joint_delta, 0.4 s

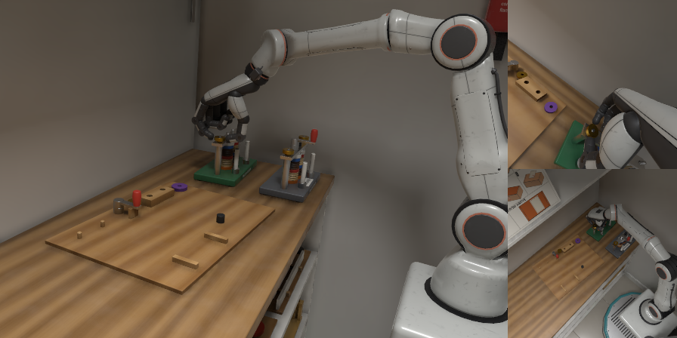R joints 9 14 89 -1 49 -35, 716 -57 974, 0 -3 -100, 99 10 0, 17, tips 24 39 154, 24 94 156, 8 61 105, -14 57 93, -30 55 84. Torso joints 363. Base. Camera 168 930 1276, 39 -87 -31, -90 -43 9

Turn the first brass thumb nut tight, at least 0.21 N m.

R551570405638680066501t500500500i500500500m500500500r500500500l500500500 B500500500
